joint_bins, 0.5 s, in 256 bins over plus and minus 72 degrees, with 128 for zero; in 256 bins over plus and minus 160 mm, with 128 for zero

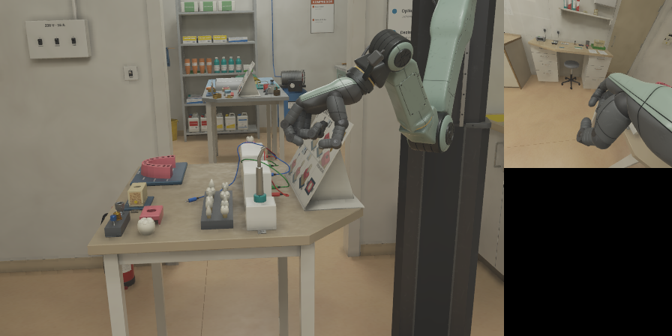R joints 21 16 119 -33 -97 67, 573 -298 308, 43 -11 -90, -10 -99 7, 17, tips 22 31 128, 23 81 130, 8 53 90, -14 49 80. Torso joints 825. Base. Camera 1583 -110 550, -92 -29 -26, -29 96 -3

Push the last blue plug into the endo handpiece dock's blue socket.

128 128 128 128 128 128 36 128 128 128 128 128 128 128 128 128 128 128 128 128 154 125 101
